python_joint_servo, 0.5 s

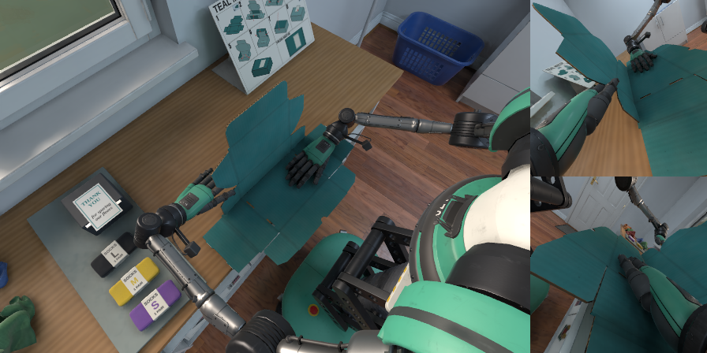R joints 14 38 -31 86 101 -62 -91, 390 -119 731, 3 38 -92, 5 92 38, 29, tips 56 104 74, 27 143 97, 4 154 102, -18 144 98, -40 123 85. L joints 40 28 -24 58 93 -84 -85, 522 175 814, -5 -34 -94, -10 94 -34, 26, tips 55 -104 74, 27 -138 102, 4 -153 102, -17 -145 97, -40 -123 85. Torso joints 283. Base. Camera 248 317 1545, 27 -37 -89, -77 -64 3
right.servo_j([0.240, 0.662, -0.536, 1.496, 1.759, -1.076, -1.580])
right.gripper.move(0.029)
right.move_thumb(0.056, 0.104, 0.074)
right.move_index(0.027, 0.143, 0.097)
right.move_middle(0.004, 0.154, 0.102)
right.move_ring(-0.018, 0.144, 0.098)
right.move_little(-0.040, 0.123, 0.085)
left.servo_j([0.705, 0.483, -0.427, 1.020, 1.623, -1.459, -1.475])
left.gripper.move(0.026)
left.move_thumb(0.055, -0.104, 0.074)
left.move_index(0.027, -0.138, 0.102)
left.move_middle(0.004, -0.153, 0.102)
left.move_ring(-0.017, -0.145, 0.097)
left.move_little(-0.040, -0.123, 0.085)
torso.move(0.283)
base.move(0.000, 0.000, 0.000)

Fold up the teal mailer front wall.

right.servo_j([0.253, 0.669, -0.570, 1.497, 1.698, -1.062, -1.532])
right.gripper.move(0.015)
right.move_thumb(0.055, 0.104, 0.074)
right.move_index(0.027, 0.136, 0.104)
right.move_middle(0.006, 0.142, 0.113)
right.move_ring(-0.017, 0.139, 0.104)
right.move_little(-0.040, 0.122, 0.086)
left.servo_j([0.641, 0.476, -0.357, 0.996, 1.593, -1.252, -1.578])
left.gripper.move(0.029)
left.move_index(0.027, -0.143, 0.097)
left.move_middle(0.004, -0.154, 0.101)
left.move_ring(-0.018, -0.145, 0.098)
